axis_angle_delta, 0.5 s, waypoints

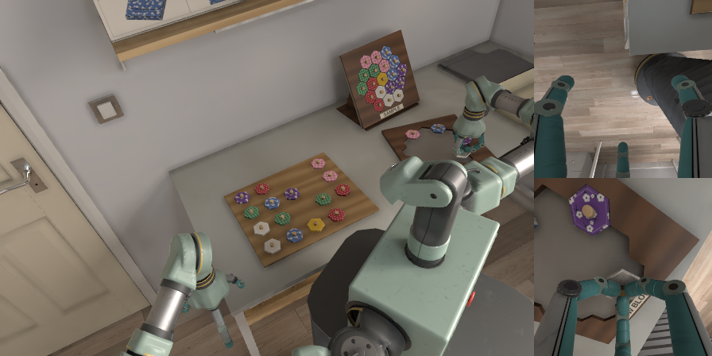R 117 -687 846, 0 0 -100, -74 67 0, 8, tips 0 -12 132, 10 5 132, -10 6 132. L 375 251 959, 0 0 -100, 0 -100 0, 142, tips 0 82 147, 71 -41 147, -71 -41 147. Base. Camera -57 435 1781, 51 -50 -70, -78 -61 -14

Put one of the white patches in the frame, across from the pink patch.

right position: -0.8 -0.8 -0.7; rotation: 0.12 0.11 0.99 0.5; gripper: 0.0; thumb: 0.0 0.5 -0.3; index: -0.6 -0.3 -0.5; middle: 0.7 -0.4 -0.5
left position: 0.0 0.0 0.0
base: 0.0 0.0 0.0
